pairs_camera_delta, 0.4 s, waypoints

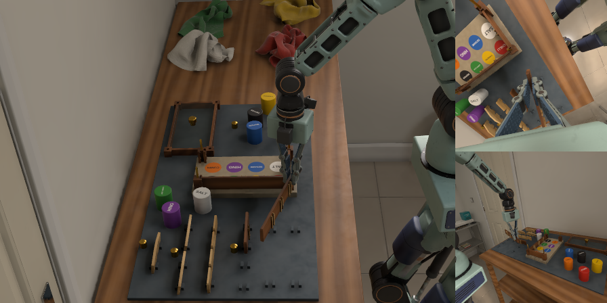R 154 58 1748, 6 80 60, 92 19 -35, 7. Base. Camera 1261, -7 -79 -60

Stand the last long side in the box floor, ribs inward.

position x=-11 y=-60 z=+67 rotation rx=+2.5 ry=+25.3 rz=+18.9 grip=-7 | base forward=+0 left=+0 turn_left=+0.0
